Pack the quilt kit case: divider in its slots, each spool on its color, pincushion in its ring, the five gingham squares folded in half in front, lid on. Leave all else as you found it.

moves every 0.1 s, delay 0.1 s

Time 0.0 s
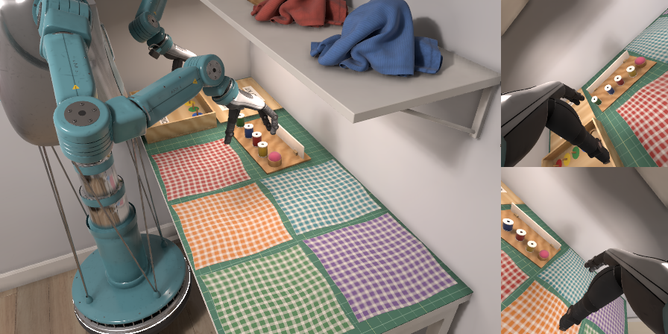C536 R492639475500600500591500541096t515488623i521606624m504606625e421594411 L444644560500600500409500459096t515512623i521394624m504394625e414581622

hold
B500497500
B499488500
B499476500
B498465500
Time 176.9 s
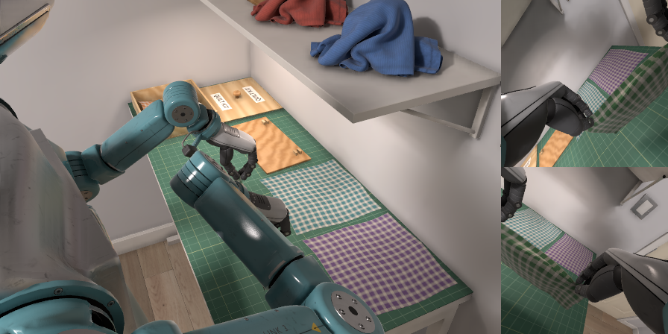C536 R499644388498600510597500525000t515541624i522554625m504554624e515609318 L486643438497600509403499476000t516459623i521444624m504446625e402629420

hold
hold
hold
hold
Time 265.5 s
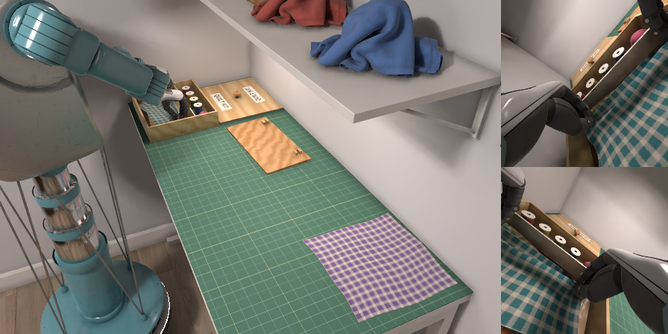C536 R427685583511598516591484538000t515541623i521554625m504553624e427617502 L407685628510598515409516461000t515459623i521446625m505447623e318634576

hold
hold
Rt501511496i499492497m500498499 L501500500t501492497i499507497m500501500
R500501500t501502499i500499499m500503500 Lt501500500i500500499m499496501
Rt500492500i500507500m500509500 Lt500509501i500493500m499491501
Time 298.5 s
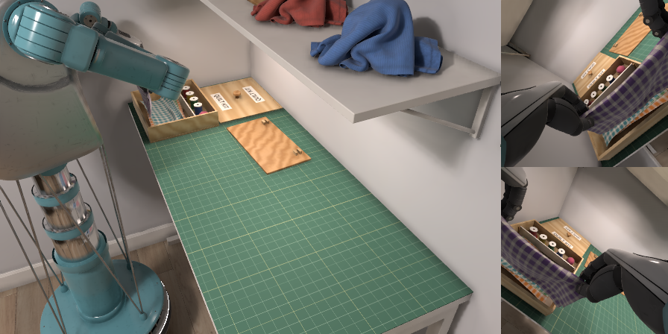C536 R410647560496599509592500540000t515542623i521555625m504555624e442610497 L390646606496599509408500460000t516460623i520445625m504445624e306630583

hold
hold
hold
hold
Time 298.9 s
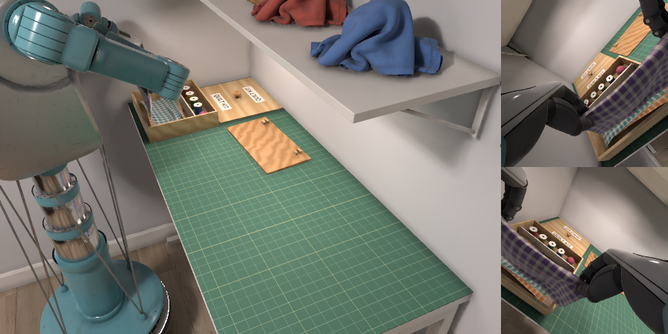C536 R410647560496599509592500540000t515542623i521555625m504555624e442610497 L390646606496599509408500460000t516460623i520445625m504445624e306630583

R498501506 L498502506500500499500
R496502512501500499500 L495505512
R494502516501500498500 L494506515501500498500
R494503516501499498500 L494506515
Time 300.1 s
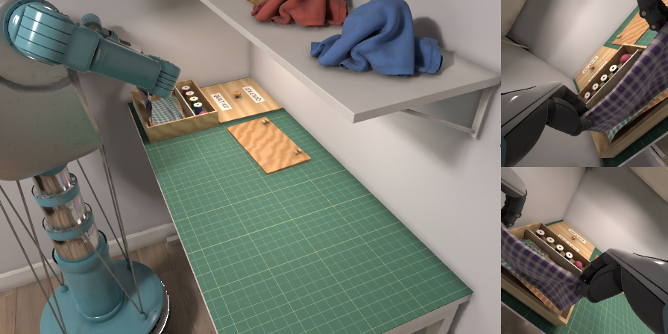C536 R407655570500599511591496540000t515542623i521555625m504555624e435612502 L387659616500599511408504460000t516460623i520445625m504445624e298630580

R503514501e500501499 L501516501
R506513503 L502514501
R510510505 L504511502
R511510506 L505509503
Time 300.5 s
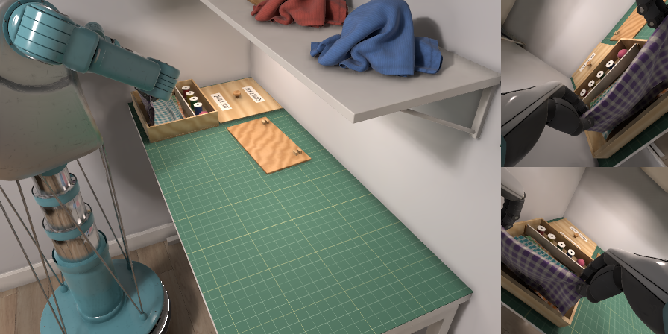C536 R409661571500599511591496540000t515542623i521555625m504555624e435613501 L388665616500599511408504460000t516460623i520445625m504445624e299631579

R507511504 L503509503
R500513500 L500510501
R495512498 L497509500
R494510497 L496507499
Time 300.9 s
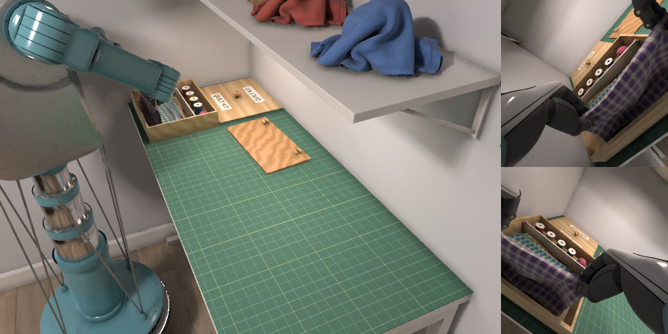C536 R411665572500599511591496540000t515542623i521555625m504555624e434614500 L389669617500599511408504460000t516460623i520445625m504445624e299632578

R496506498 L497504500
hold
hold
hold
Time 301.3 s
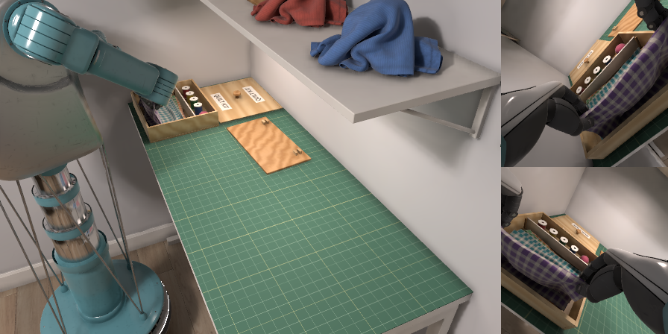C536 R409668571500599511591496540000t515542623i521555625m504555624e433615500 L388671617500599511408504460000t516460623i520445625m504445624e298632578

R503502501500500499500 L503501501500500499500
R506504503 L507503503
R508505504500500499500 L509504504501500499500
R509506504500500498500 L509504505501500499500
R509506504501500498500 L508504504501500498500
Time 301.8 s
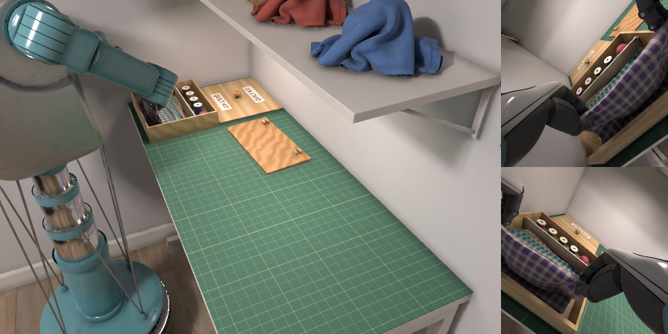C536 R412669572501599511591495540000t515542623i521555625m504555624e434615500 L391672618501599511408505460000t516460623i520445625m504445624e301632578

R508506504 L508504504501500498500
R508507504501501499500 L508505504501500498500
R508507504501501498500 L508506504
R508507504 L507507503501500499500
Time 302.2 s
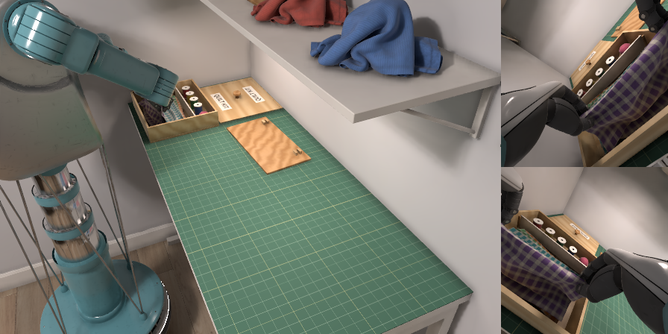C536 R416672574504599512592492539000t515542623i521555625m504555624e433615500 L394674620504599512409508460000t516460623i520445625m504445625e304633578

R507508504501500499500e501498502 L507506503501500498500
R507508503501500499500 L507506503
R507508503501500498500 L507506504
R507507503 L506506504501500499500
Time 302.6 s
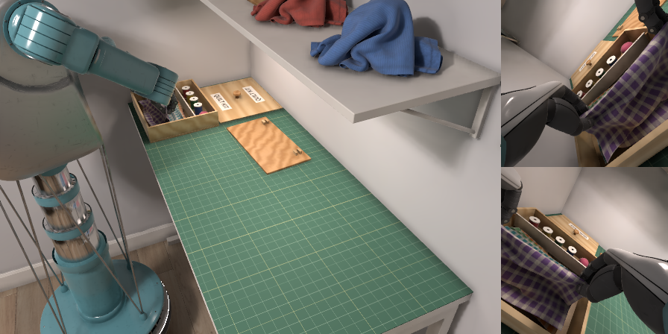C536 R419675575506599513591490539000t515542623i521555625m504555624e434615500 L397677621505599513409510460000t516460623i520445625m504445625e307633577

R506507503 L506506503501501498500
hold
hold
R500500500
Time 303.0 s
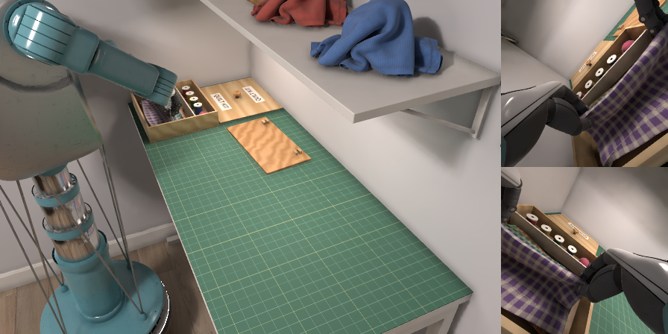C536 R421678576507599513591489539000t515542623i521555625m504555624e433615500 L399678622507599514409512461000t516460623i520445625m504445625e308633577

R500500500500500499500
hold
hold
hold
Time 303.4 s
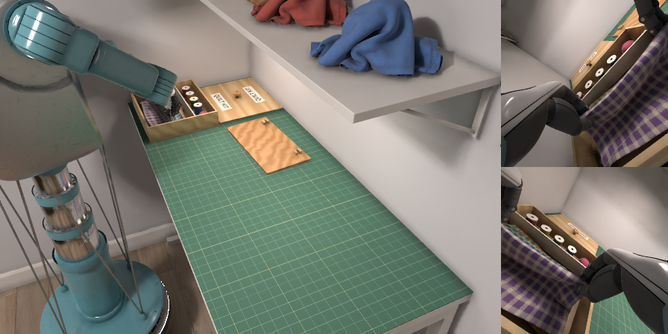C536 R421678576507599513591488539000t515542623i521555625m504555624e433615500 L399678622507599514409512461000t516460623i520445625m504445625e308633577

R497497499500500501500 L497498498
R495493498 L495495497499499501500
R494491497500500501500 L493494497499499502500
R493491497499500501500 L493493497
R493492496499500502500 L493493497499500502500
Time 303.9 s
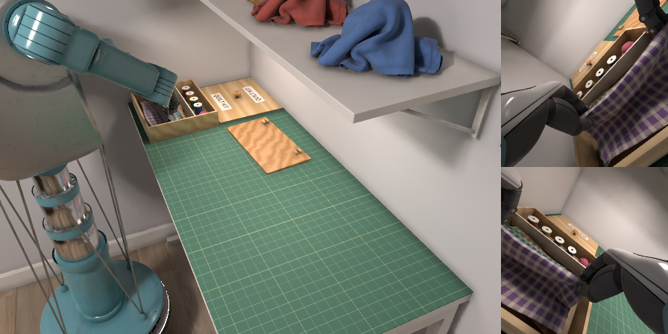C536 R419675575506599513591489539000t515542623i521555625m504555624e434615500 L397677621505599513409510460000t516460623i520445625m504445625e305633577

R492492496 L493493497
R492492496500500501500 L493494497
R492492496499500501500 L493495496499500502500
R492493496499500502500 L493494496
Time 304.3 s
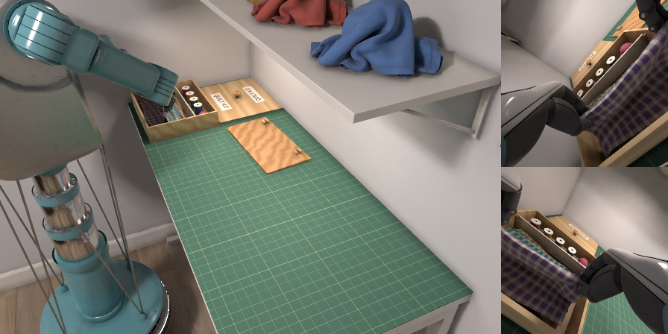C536 R415671574504599513592491539000t515542623i521555625m504555624e434615500 L394674619504599512409508460000t516460623i520445625m504445625e303633578

R492493497 L494495497
R491493496499499501500 L493496497500500501500
R490494495499499501500 L493495497499500502500
R490495495 L493495496
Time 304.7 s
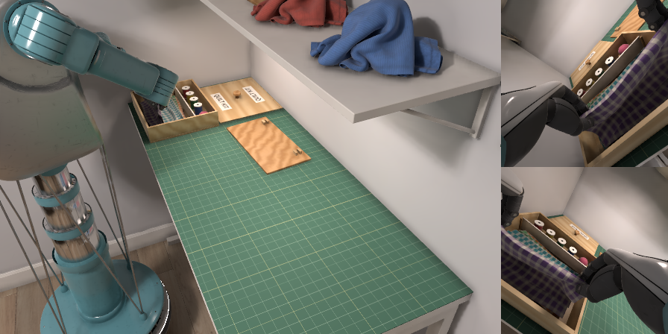C536 R411668572502599511591494540000t515542623i521555625m504555624e434615500 L391672618502599512409506460000t516460623i520445625m504445625e301632578

R490496495500500501500e499498502 L494497496
R490497496500500501500 L493498497
R490497496499500501500 L494498497500499501500
R490498495 L495499497
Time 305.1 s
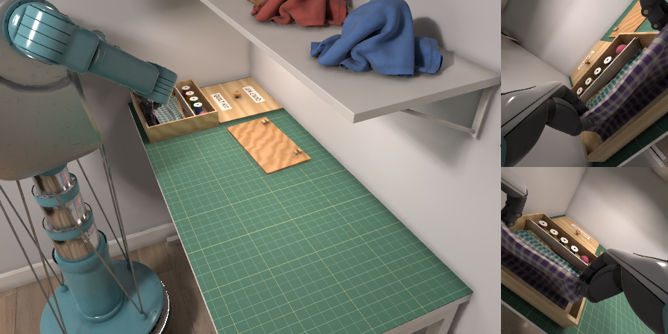C536 R407667570500599511591495540000t515542623i521555625m504555624e433615501 L388670617501599511409505460000t516460623i520445625m504445625e298632578

R492499496 L495499497499500501500
R495500498
hold
hold
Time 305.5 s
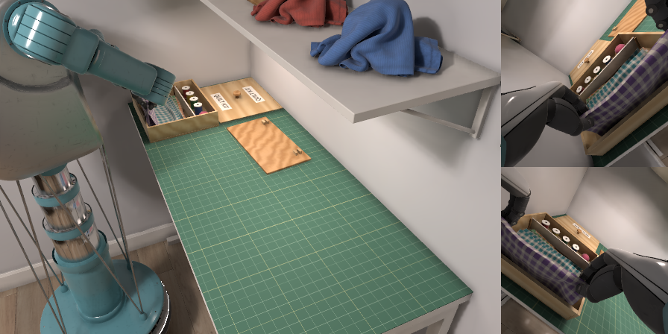C536 R404666569500599511591496540000t515542623i521555625m504555624e431616501 L386670616499599510409504459000t516460623i520445625m504445625e297631578

hold
hold
hold
hold
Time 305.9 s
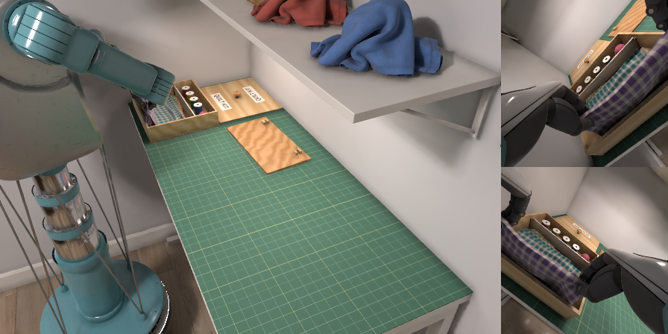C536 R404666569500599511591496540000t515542623i521555625m504555624e431616501 L386670616499599510409504459000t516460623i520445625m504445625e297631578

hold
R502502501 L502502501
R505504501 L504503502501500499500
R507506502 L506504503
